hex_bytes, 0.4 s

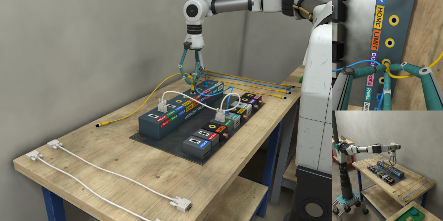R 112 408 1198, 0 100 0, -58 0 82, 7, tips 0 -10 200, 9 5 199, -8 5 200. Base. Camera 532, 0 41 91, 100 0 0

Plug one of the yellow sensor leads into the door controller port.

7F67D182E800800800FFF80084C7E07AF7CE7D686A7D07D3800800800
